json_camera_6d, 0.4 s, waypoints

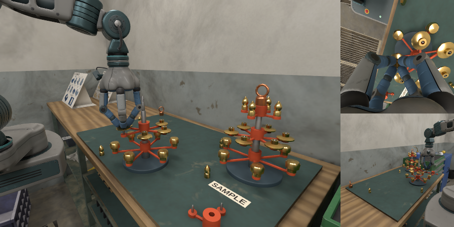R -142 23 557, 2 97 26, 97 -8 23, 11, tips 0 -16 157, 15 0 157, 0 14 157, -15 0 157. Base. Camera 339, -1 -96 -26
{"arm": {"position": [-0.142, 0.023, 0.557], "rotation": [-0.239, -0.246, 0.939, 0.971, -0.078, 0.227], "gripper": 0.011, "thumb": [0.000, -0.016, 0.157], "index": [0.015, 0.000, 0.157], "middle": [0.000, 0.014, 0.157], "ring": [-0.015, 0.000, 0.157]}, "base": [0.000, 0.000, 0.000]}

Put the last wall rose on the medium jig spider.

{"arm": {"position": [-0.141, 0.040, 0.561], "rotation": [-0.239, -0.247, 0.939, 0.971, -0.079, 0.226], "gripper": 0.000, "thumb": [0.000, -0.010, 0.154], "index": [0.002, 0.000, 0.150], "middle": [0.000, 0.003, 0.152], "ring": [-0.002, 0.000, 0.151]}, "base": [0.000, 0.000, 0.000]}
